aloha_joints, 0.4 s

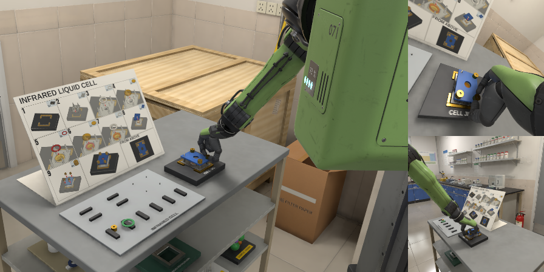R joints -52 64 71 -19 117, 153 -674 46, 2 -2 -100, 43 -90 2, 8, tips 17 31 107, 18 64 108, 7 43 74, -10 40 66. Torso joints 895. Base. Camera 320 457 658, -12 -90 -42, -99 10 7
[-0.910, 1.125, 1.243, -0.334, 2.047, 0.08, 0.017, 0.031, 0.107, 0.018, 0.064, 0.108, 0.007, 0.043, 0.074, -0.010, 0.040, 0.066, 0.895, 0.000, 0.000, 0.000]

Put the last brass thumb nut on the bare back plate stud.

[-1.122, 1.314, 1.373, -0.437, 2.304, 0.08, 0.017, 0.031, 0.107, 0.018, 0.063, 0.108, 0.007, 0.044, 0.073, -0.010, 0.040, 0.066, 0.895, 0.000, 0.000, 0.000]
